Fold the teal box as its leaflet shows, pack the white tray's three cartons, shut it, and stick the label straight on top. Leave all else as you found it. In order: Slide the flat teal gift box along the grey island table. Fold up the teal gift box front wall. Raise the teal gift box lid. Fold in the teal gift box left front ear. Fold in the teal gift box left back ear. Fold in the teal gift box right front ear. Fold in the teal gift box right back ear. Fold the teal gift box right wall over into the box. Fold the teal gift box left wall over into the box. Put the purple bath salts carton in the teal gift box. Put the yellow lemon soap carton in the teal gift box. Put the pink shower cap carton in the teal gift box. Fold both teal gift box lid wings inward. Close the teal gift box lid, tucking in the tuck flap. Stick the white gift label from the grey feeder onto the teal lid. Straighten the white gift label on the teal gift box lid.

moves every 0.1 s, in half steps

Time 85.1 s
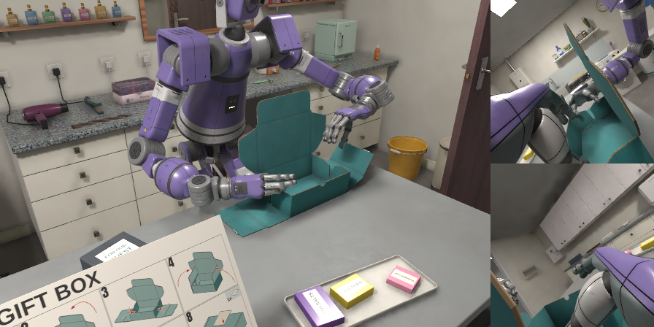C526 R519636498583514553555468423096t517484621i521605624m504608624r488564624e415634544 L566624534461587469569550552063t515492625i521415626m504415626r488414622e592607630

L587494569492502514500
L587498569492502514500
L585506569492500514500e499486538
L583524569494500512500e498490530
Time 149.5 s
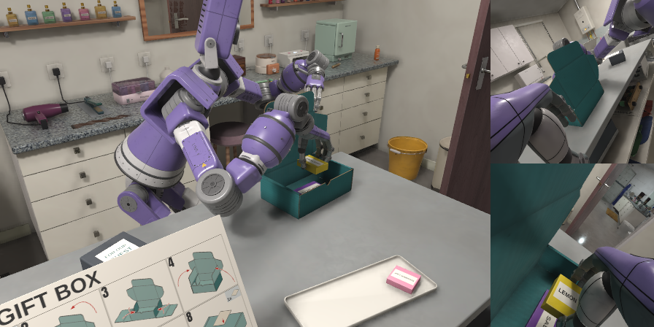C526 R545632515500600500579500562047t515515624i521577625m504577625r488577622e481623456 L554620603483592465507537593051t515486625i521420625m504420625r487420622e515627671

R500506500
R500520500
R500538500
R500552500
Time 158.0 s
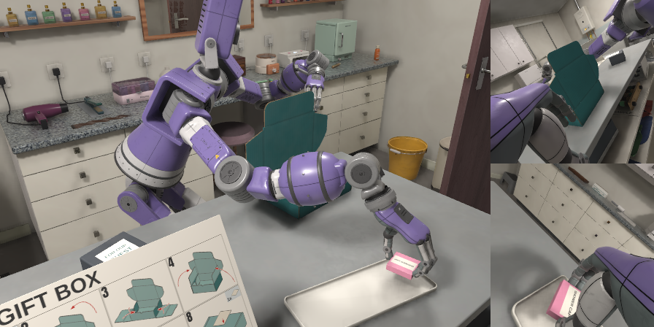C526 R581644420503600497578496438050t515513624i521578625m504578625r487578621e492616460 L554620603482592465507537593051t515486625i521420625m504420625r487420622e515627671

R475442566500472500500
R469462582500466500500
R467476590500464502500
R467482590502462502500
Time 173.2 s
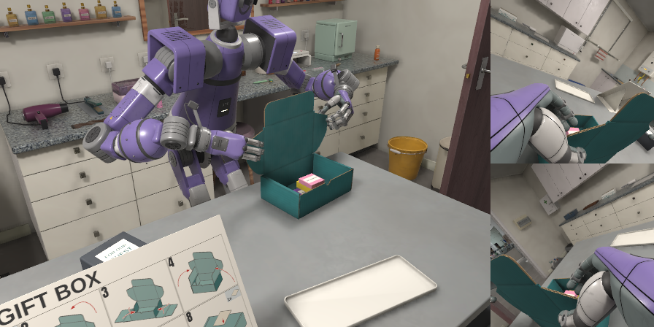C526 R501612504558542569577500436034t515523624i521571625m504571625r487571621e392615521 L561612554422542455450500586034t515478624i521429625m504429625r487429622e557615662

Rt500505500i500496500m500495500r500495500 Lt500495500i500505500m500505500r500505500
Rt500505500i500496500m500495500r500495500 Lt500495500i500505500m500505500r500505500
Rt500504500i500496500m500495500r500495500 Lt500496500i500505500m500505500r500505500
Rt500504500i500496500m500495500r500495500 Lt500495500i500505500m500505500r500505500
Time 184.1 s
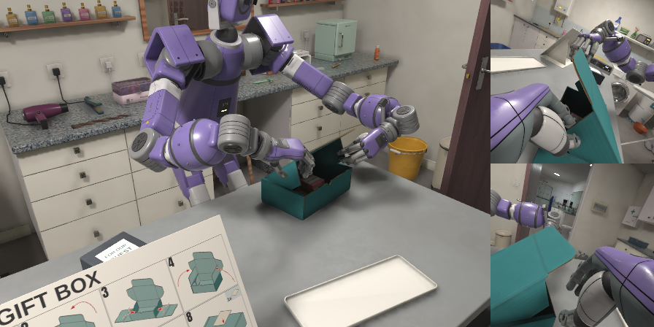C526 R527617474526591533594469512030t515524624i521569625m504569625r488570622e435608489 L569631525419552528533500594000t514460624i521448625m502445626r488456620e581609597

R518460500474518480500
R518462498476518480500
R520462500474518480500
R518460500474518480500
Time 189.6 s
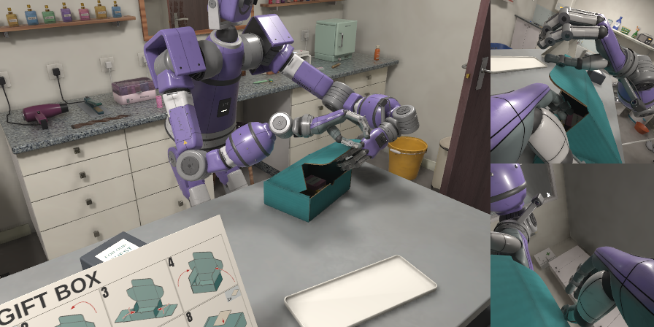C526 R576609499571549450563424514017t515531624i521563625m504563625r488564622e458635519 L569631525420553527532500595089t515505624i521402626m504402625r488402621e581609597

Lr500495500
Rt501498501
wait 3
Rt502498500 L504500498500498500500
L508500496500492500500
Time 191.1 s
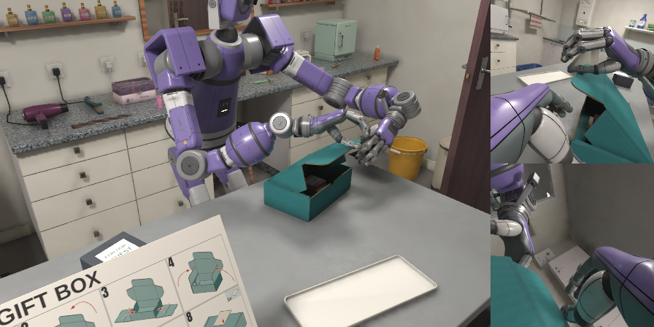C526 R576609499571549450563423514018t515530624i521563625m504563625r488564622e458635519 L582629526427568504513509599095t515508624i521398626m504398625r488398621e584608610

Rt500498500 L499488542476502472500
L487492546474498480500
L471496550470490490500e481510604
Rt500497501 L459498547468484502500
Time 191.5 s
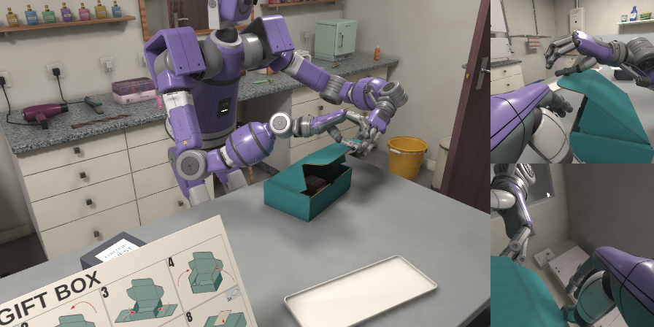C526 R576609499571549450563423514018t515531624i521563625m504563625r488564622e458635519 L580628535441580488515526595095t515508624i521398626m504398625r488398621e582610628

L451500545470480512500
L447502543470480514500
L447502543470480514500
L447502543470480514500
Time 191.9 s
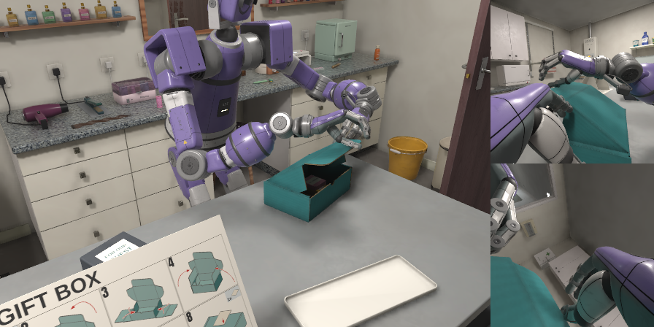C526 R576609499571549450563423514018t515530625i521563625m504563625r488564622e458634519 L570627543440570462499547588095t515508624i521398626m504398625r488398621e570614649

L447504545470478514500
L447506543470478514500
L447508537472480514500
Rt500498500 L444508527470480514500
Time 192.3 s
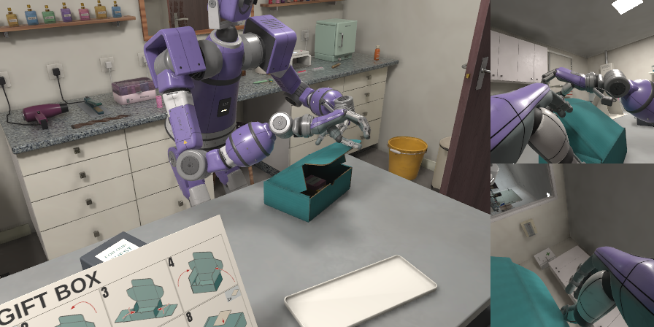C526 R576609499571549450563423514018t515530625i521563625m504563625r488564622e458634519 L559627551442554439481564574095t515508624i521398626m504398625r488398621e548622661

L440510495470482512500
L435514463470482510500
L441514447474486506500e413548455
L453512451478488504500e433536457
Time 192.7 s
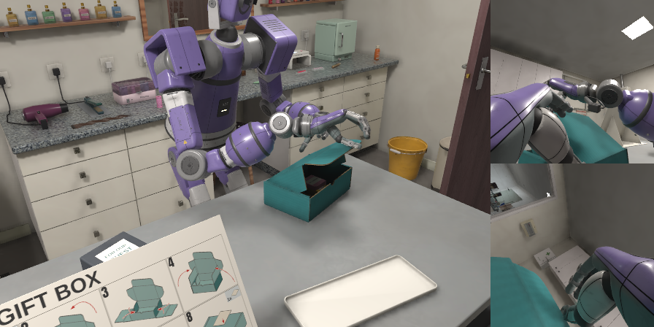C526 R576609499571549450563423514018t515530624i521563625m504563625r488564622e458635519 L546629545449536422468577556095t515508624i521398626m504398625r488398621e524633656

L474506472488494504500e462520473
L490502490496498502500
hold
hold
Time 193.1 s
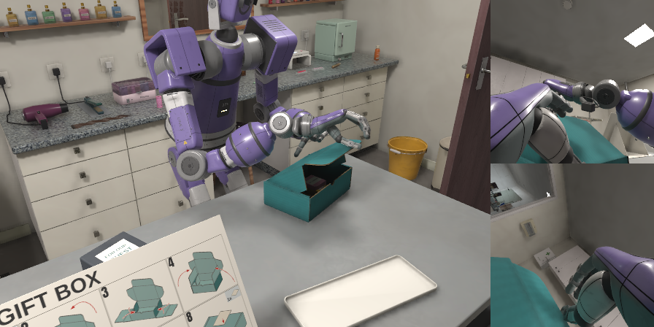C526 R576609499571549450563423514018t515530624i521563625m504563625r488564622e458635519 L543629542451530418466579550095t515508624i521398626m504398625r488398621e519636652

Rt501499501 L504504492
L506506482500504500500
L508508470500506500500
L510510464500506500500
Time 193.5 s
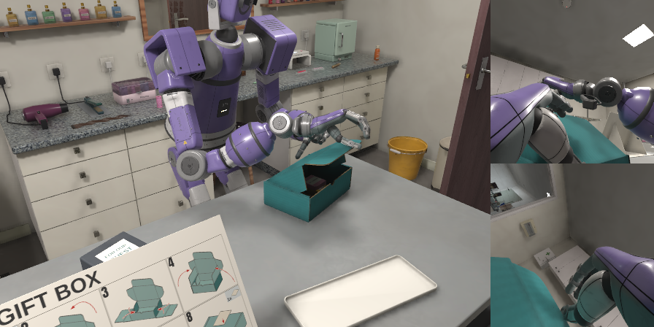C526 R575609499571549450563424514018t515530625i521563625m504563625r488564622e458635519 L544630538449530420467579551095t515508624i521398626m504398625r488398621e522637649

L510506472504504502500
R500500500500498500500 L508502484506502502500
R504504500504492504500 L506502494506500502500
R510508498506484506500
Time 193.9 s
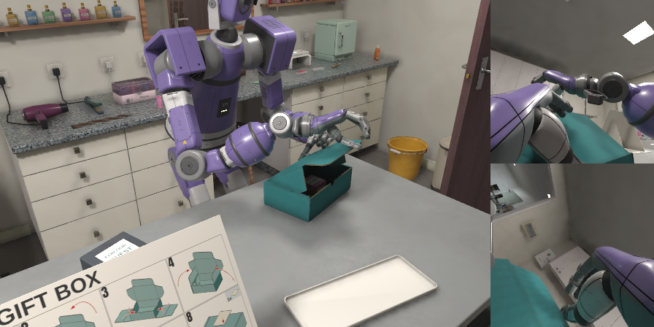C526 R576609500572550452563424515018t515530625i521563625m504563625r488564622e458634517 L546631534447532422467577554095t515508624i521398626m504398625r488398621e527638646

R512508496508482508500
R512510494508482510500t501500499
R508510496512480514500
R504514496516480518500
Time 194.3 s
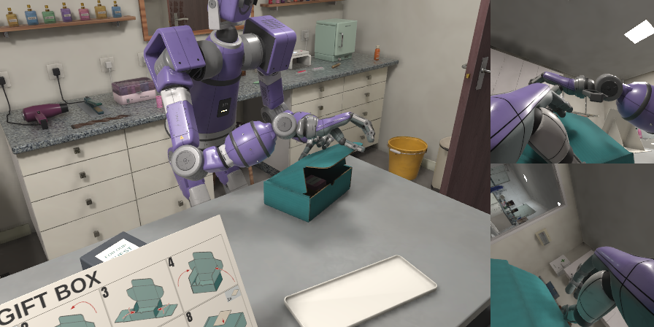C526 R578612499573558465567428519017t515531624i521563625m504563625r488564622e457625505 L546632534447532422466577554095t515508624i521398626m504398625r488398621e527638646

R502516496518480524500t500499500
R502520494520480526500
R500520496520482526500
R500520498518484526500t501497501
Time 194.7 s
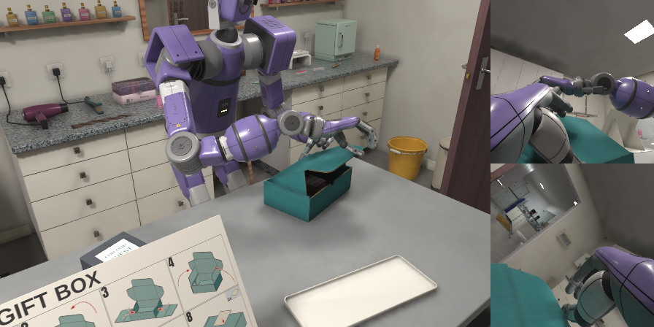C526 R578616499565574483576438520016t514532623i521563625m504563625r488564622e457611492 L546632534447532422466577554095t515508624i521398626m504398625r488398621e527638646

R500520500518486526500t501496501
R500522500518486526500
R498530502518488528500t502495501
R496536506518490530500 L502500498502500502500t498499500
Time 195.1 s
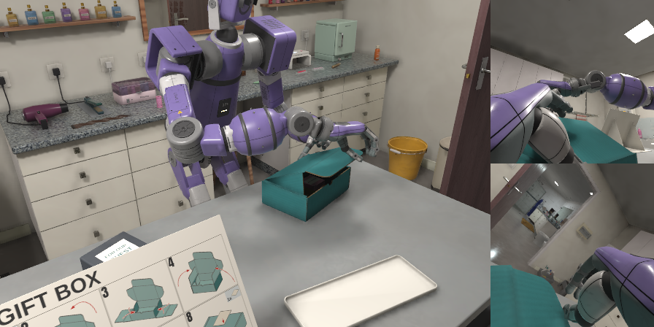C526 R578621499551586498584451521015t513533623i521563625m504563625r488564622e460600486 L546632534447532422466577554096t517510624i521398626m504398625r488398621e527638647

R494542512518490532500t504494502e526472494 Lt497498500
R492542516518492532500 Lt496497501
R488542520520494532500t507493502 Lt494495501
R484540522520496530500t509494502 Lt493494502
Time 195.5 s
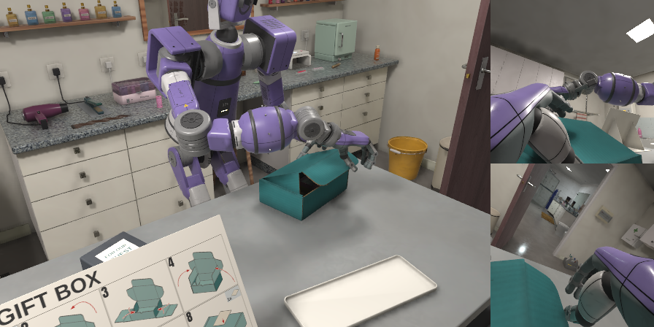C526 R576628501533594510592466521017t510531624i521563625m504563625r488564622e465595485 L546631534446532422465576555096t519513623i521398626m504398625r488398621e527638647

R482534524520498528500 Lt492492502
R480532524520498528500t508496501
R478528526520500526500 Lt493492502
R478518524518500522500 Lt494493501
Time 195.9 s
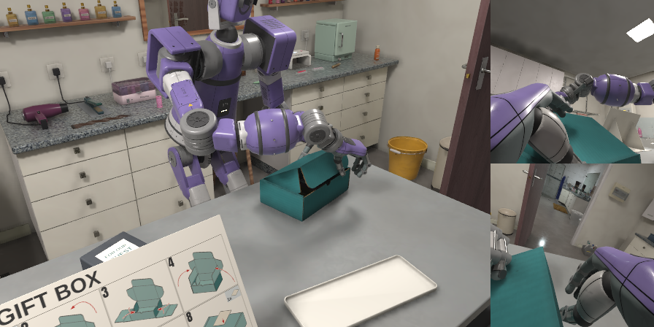C526 R570635506511596524597484519021t516527625i521563625m504563625r488564622e468595486 L546632534447533422465576555096t515509624i521398626m504398625r488397621e527638647

R480494516520500518500t504499499
R486468506518502512500t503500499 Lt496494501
R490452502512502506500 Lr499502501
R490452506t502499500e492476488
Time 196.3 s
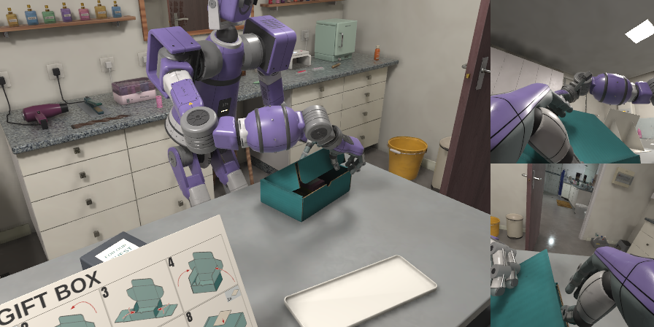C526 R567631508502594535598492517019t515529624i521563625m504563625r488564622e469593486 L546631534447532422466577555092t510505625i521398626m504398625r492393620e527638647

R494466506t504499501e494480492 L502506498t501498501r497506502
Lt504504500r496507502
Lt504504499r496508502
Rt503498501 Lt503504499r496508502
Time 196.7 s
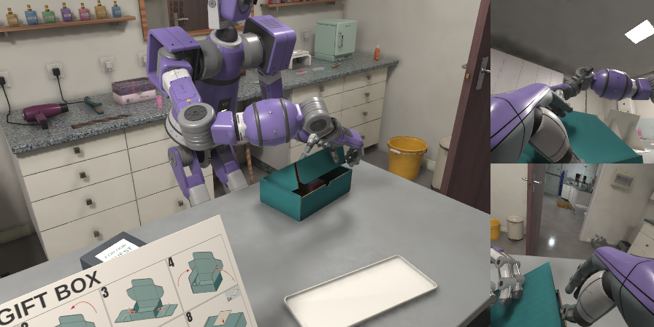C526 R566627508502593535598492517017t516531624i521563625m504563625r488564622e468591485 L546631534447532422466577554094t514507624i521398626m504398625r489396621e527638646

Lr496507501
Rt502497501
R498504500504502502500 L502504498504502502500r497505501
R494512496510510504500 L504506496512506506500
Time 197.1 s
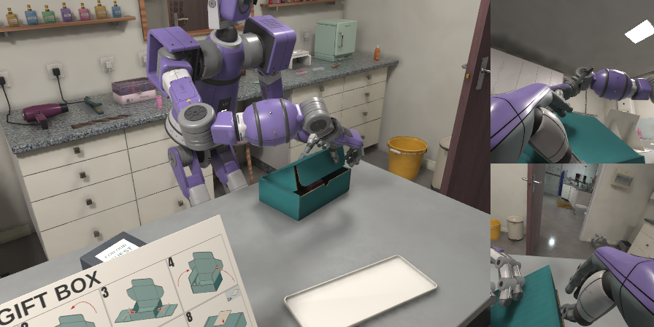C526 R566627508502593536598492517017t516532624i521563625m504563625r488564622e468591485 L546631534446532422466576555096t515509624i521398626m504398625r487398622e528638646

R490518490514516506500 L504506494516510508500t501500500
R488522488516516506500 L504506494518512508500t499500500
R492524488518514506500t502495500 L504508494520512510500r498503501
R498528488522510508500 L504508490524508510500t498499500r498502501
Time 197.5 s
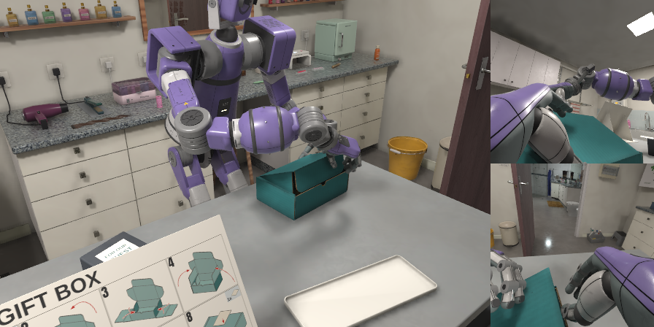C526 R564630506502589546600495505016t515532624i521563625m504563625r488564622e465594485 L546632533439537430467568566096t516509624i521398626m504398625r487399622e537635648

R504524492522506508500 L504510490528504510500e566472513
R506516494520504506500t503495501 L504510490526502510500t498498500r499501500e566470511
R504508496516504504500 L502508492522502510500t497498501e552474505
Le528486500
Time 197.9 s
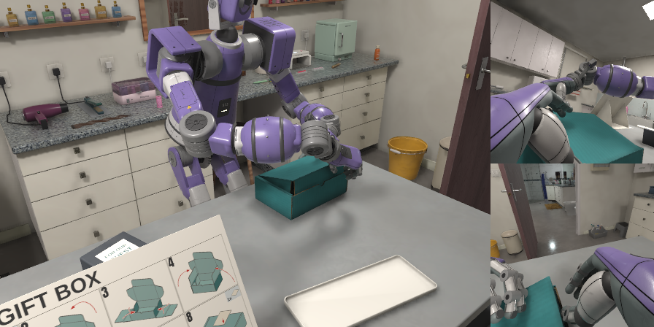C526 R565634505500581558600499501018t514530624i521563625m504563625r488564622e468597487 L547634532434543438464553576096t516509624i521398626m504398625r488399622e548630650

Lr498500500
Rt505497501
R500500502 Lr498500501
R502500500 L500504498502502500500
R506494482t505497501 L496504500506506502500t499497501r498500501
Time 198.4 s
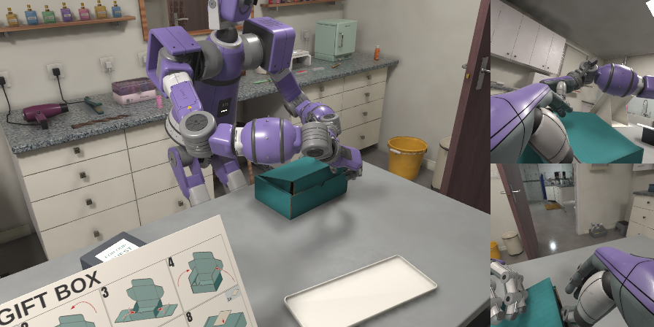C526 R565634504499581559600500501019t514530624i521563625m504563625r488564622e468597487 L547634532434544439463552577096t515509624i521398626m504398625r488398622e550629650

R509484460 L494506500512510504500r498500500
R485464442t501500501 L496508496524510508500
R451448439t497502500e462468475 L498512494532506510500t501501500
R425446449494496494500t497503499 L498512494534502512500
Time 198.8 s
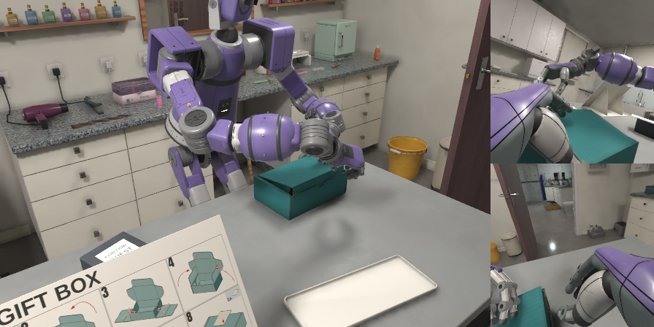C526 R561627494500581559600500501020t518528625i521563625m504563625r488564622e467593485 L546635532429548449465539585094t514507625i521398626m504398625r486396621e559624649

R413454463490490486500 L498512494534500512500
R414472481486486478500 L498512496528500510500r500503501
R420482493482482474500t499500500 L500508498520500506500
R422492503482480472500 Lr499504501
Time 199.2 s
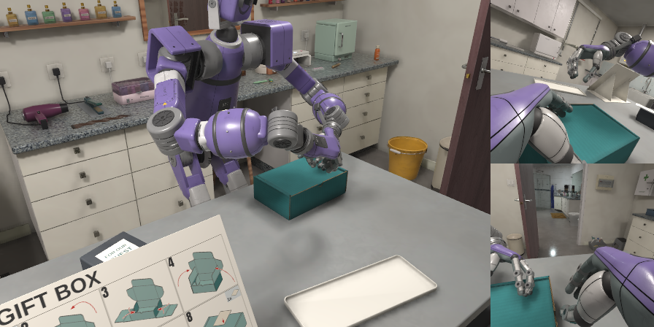C526 R546620489506585552599488509018t516530624i521563625m504563625r488564622e448593481 L546637531426552457463521590095t515508624i521398626m504398625r489395621e568618647

R424494503482480470500 L498504502r497505501
R424494501482482470500 L498486506498502500500
R424492501482482472500e414500513 L504460514492502498500r496507501
R422492503480480472500 L526432526490500498500r497505501
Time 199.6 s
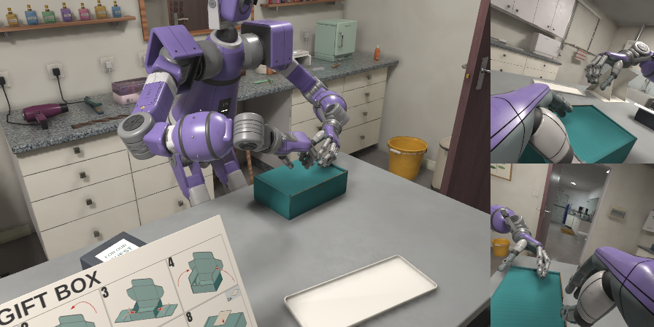C526 R528619489520589540591467527018t515530624i521563625m504563625r488564622e429595483 L547633533426552458464522591095t515508624i521398626m504398625r487400622e568616649

R424492505480480472500 L546422533492500498500r500499500
R422494503482480470500 L550428519488500490500r501497500
R424494501482482470500 L540444495482502482500
R434496499484484476500 L524460472476502476500
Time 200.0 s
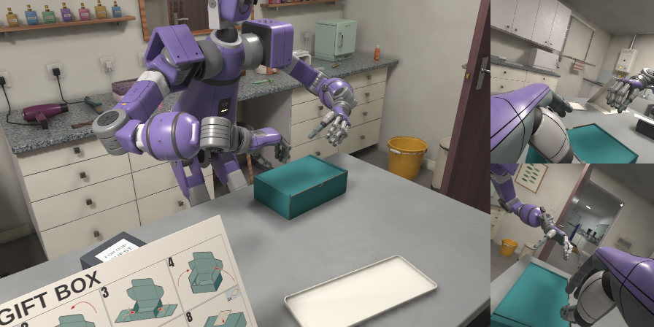C526 R515617489533589533579455542018t515530624i521563625m504563625r488564622e412594488 L555621537429553454465530589095t515508624i521398626m504398625r487399622e571610653

R452498501488488482500 L513474460474502472500
R474498502494492490500 L509482456474500470500
L509484454474500470500
L509482454474500470500
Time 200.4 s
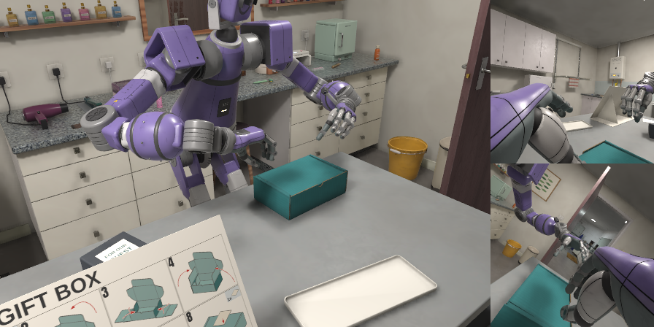C526 R506616489541587529570450551018t515530624i521563625m504563625r488564622e406592491 L558615528440558445475552582095t515508624i521398626m504398625r487398622e570617645

L507484454474500470500
L507482454472500470500
L507484454472500470500
L507484456474500470500
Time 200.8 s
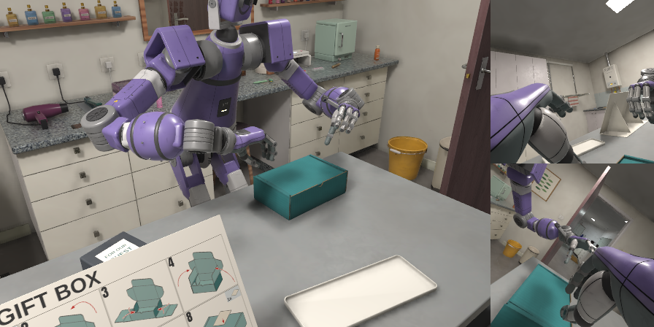C526 R507616489541587529570450551018t515530624i521563625m504563625r488564622e406592491 L561611517454558433491572568095t515508624i521398626m504398625r487398622e568623634

L507484456474500470500
L509484454474500470500
L509484454472500470500
L507486462476500474500
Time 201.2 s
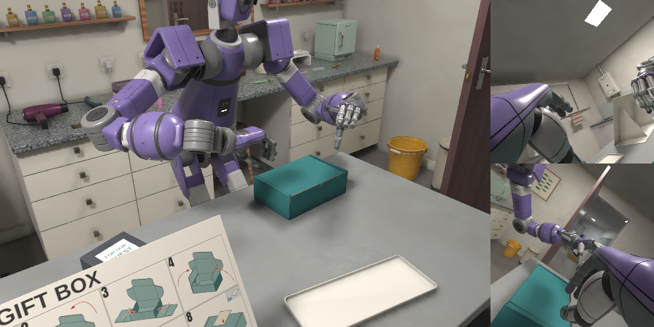C526 R507616489540587529570450551018t515530624i521563625m504563625r488564622e406592491 L562608508465554424506583556095t515508624i521398626m504398625r487398622e565628623

L504490472482500480500
L502494484490500488500
hold
hold
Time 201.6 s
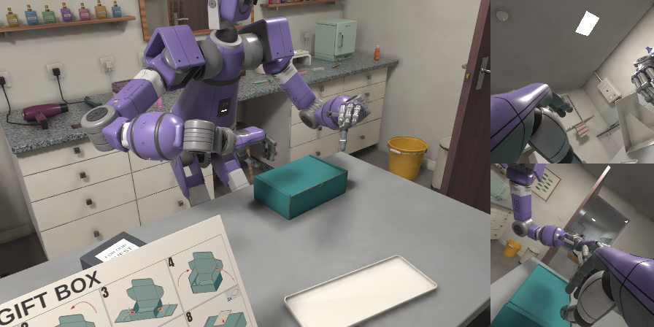C526 R507616489540587529570450551018t515530624i521563625m504563625r488564622e406592491 L564606503471550418517587547095t515508624i521398626m504398625r487398622e563630618

hold
hold
B500497498
B500493496
B500489494
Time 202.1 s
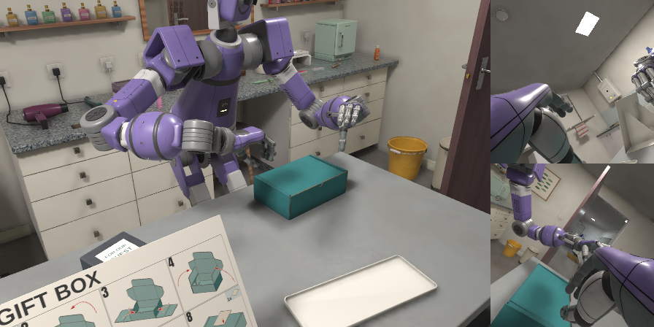C526 R505616488541587529571450550018t515530624i521563625m504563625r488564622e405592490 L563606502471550418517587547095t515508624i521398626m504398625r487398622e562630617

B500485492
B500481489
B499478487
B499474485
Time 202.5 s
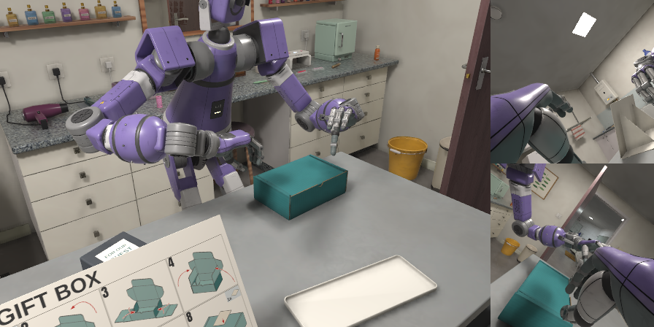C526 R498616483541587528572450549018t515530624i521563625m504563625r488564622e396592488 L555606496469550419518587546095t515508624i521398626m504398625r487398622e557630609

B499471484
B499468482
R498502498 B499466481
B499465480
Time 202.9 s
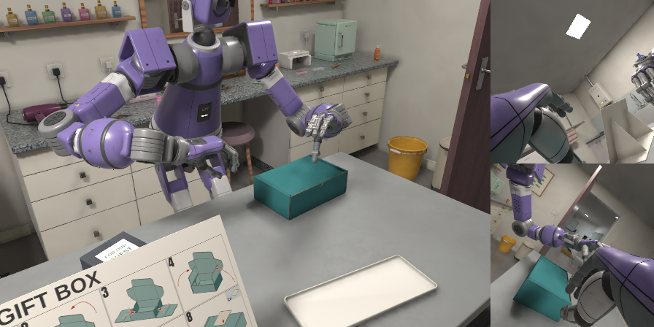C526 R482616475543587526574450545018t515530624i521563625m504563625r488564622e380592484 L540606485465550421520587545095t515508624i521398626m504398625r487398622e547630597

B499463479
B499461478
B499461478
B499460477
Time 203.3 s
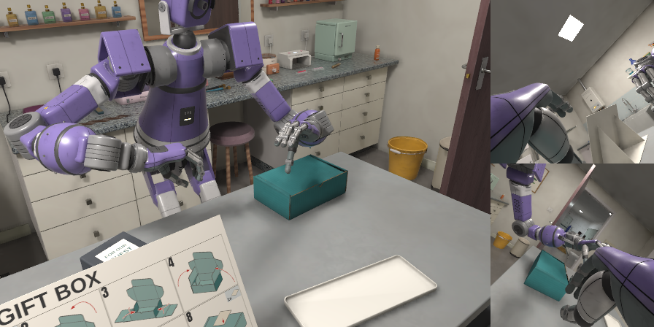C526 R462616465544587523577450540018t515530624i521563625m504563625r488564622e360592480 L521606471460550423523587544095t515508624i521398626m504398625r487398622e534630583

B499460477
B499460477
B499460478
B499462479
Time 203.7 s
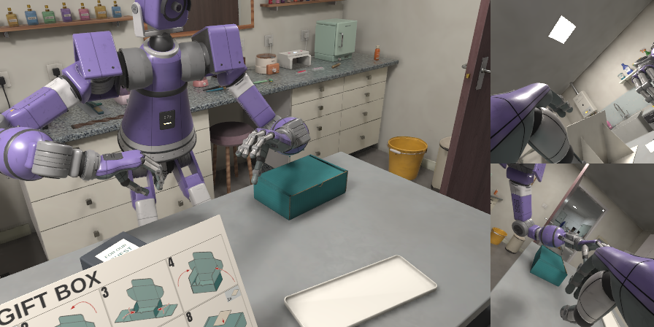C526 R437616454546587520579450535018t515530624i521563625m504563625r488564622e339592478 L496606456454550426526587542095t515508624i521398626m504398625r487398622e520630568

B499464479
B499465479
B499467482
B499470484
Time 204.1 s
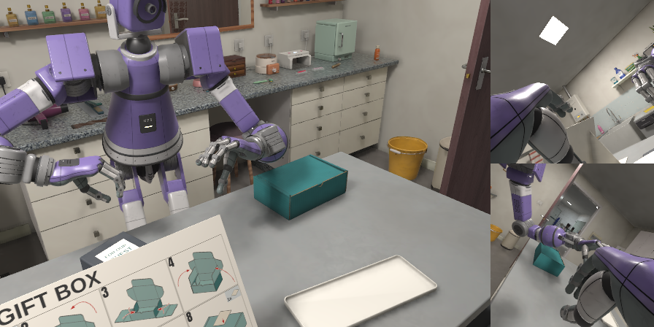C526 R417616448547587517581450530018t515530624i521563625m504563625r488564622e321592477 L476606446450550429529587541095t515508624i521398626m504398625r487398622e506630557

B500473485
B500476486
B500480488
B499483490
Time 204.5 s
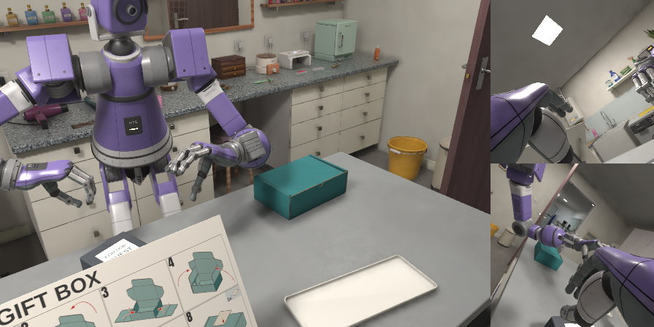C526 R403616444548587515582450526018t515530624i521563625m504563625r488564622e308592477 L461606440447550431530587540095t515508624i521398626m504398625r487398622e497630549

B499487493
B500491495
B500495497
hold
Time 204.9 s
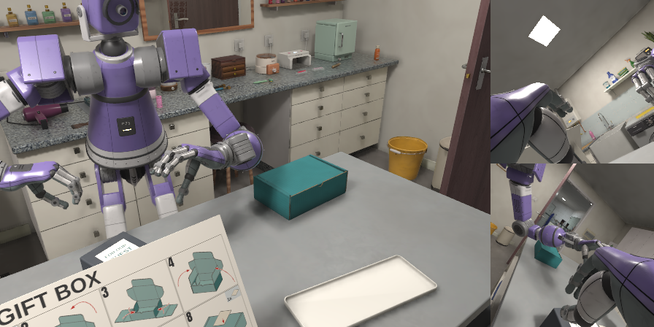C526 R397616442548587514583450525018t515530624i521563625m504563625r488564622e303592477 L455606437446550432531587539095t515508624i521398626m504398625r487398622e492630546

hold
hold
hold
hold
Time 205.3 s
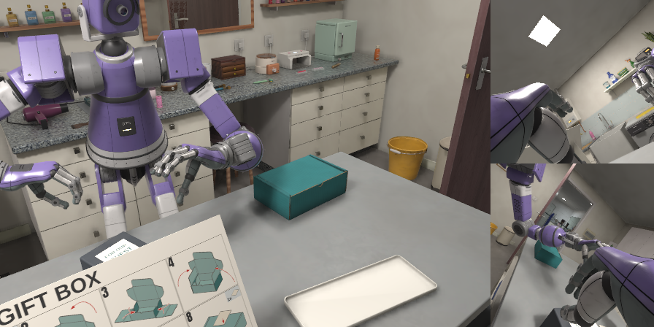C526 R397616443548587514583450525018t515530624i521563625m504563625r488564622e303592477 L456606438446550432531587539095t515508624i521398626m504398625r487398622e493630546

L498522494t500496500i500504500m500504500r500503500
L494548488t500490500i500510500m500510500r500509500
L492576482t500489500i500511500m500512500r500511500
L490592478t500490500i500510500m500512500r500511500
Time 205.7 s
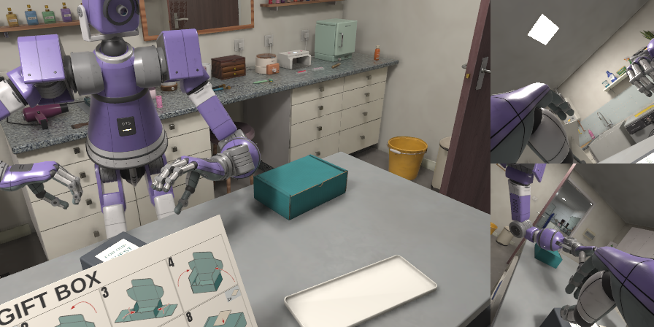C526 R397616442548587514583450525018t515530624i521563625m504563625r488564622e303592477 L455615435446550432531587539076t515499625i521408626m504407625r487406622e487633546

L490602476t500489500i500510500m500512500r500511500
L486602472t500489500i500510500m500512500r500511500
L477584460t500490500i500510500m500512500r500512500
L463566447t500490500i500511500m500512500r500512500
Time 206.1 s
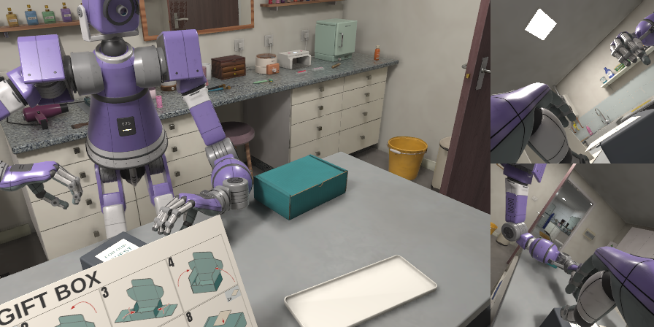C526 R397616442548587514583450525018t515530624i521563625m504563625r488564622e303592477 L452633430446549432531587539053t515488625i521419626m504420625r487419622e476638541

L459538445t500491500i500507500m500505500r500505500e479492450
L463518453t500492500i500507500m500505500r500506500e497486458
L480504474t500496500e504490476
L492502490t500498499i500504499m500502499
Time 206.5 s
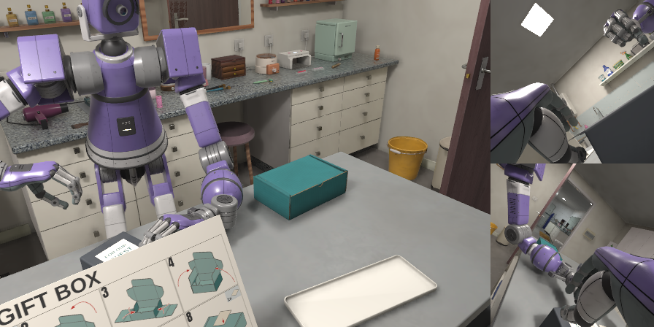C526 R397616442548587514583450525018t515530624i521563625m504563625r488564622e303592477 L444640420446549432531587539032t515477625i521430626m504430625r487429622e473636532

Lt500499500i500501500m500501500
hold
Li500499500
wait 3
Lt500496500i500503500m500503500r500504500
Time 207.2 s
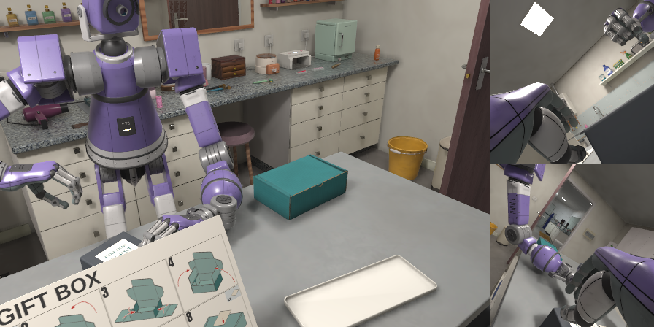C526 R397616442548587514583450525018t515530624i521563625m504563625r488564622e303592477 L445640419446550432531587539030t515476625i521431625m504431625r487430622e473636532

Lt500494500i500505500m500505500r500506500
Lt500494500i500505500m500505500r500506500
Lt500494500i500505500m500505500r500506500
Lt500495500i500505500m500505500r500506500
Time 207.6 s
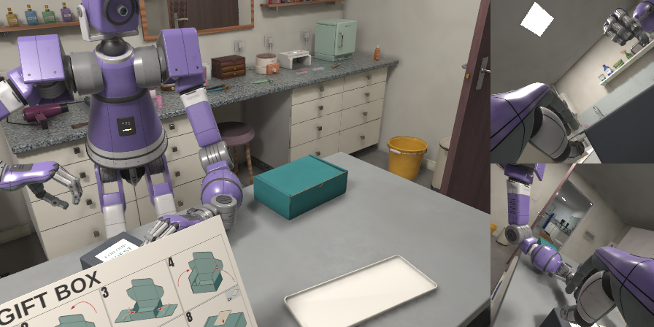C526 R397616442548587514583450525018t515530624i521563625m504563625r488564622e303592477 L445640419446550432531587539016t515468625i521437625m504438626r487438622e473636532

Lt500495500i500505500m500505500r500506500
Lt500495500i500505500m500505500r500506499
Lt500494500i500505500m500505500r500506499
Lt500494500i500506500m500505500r500506500
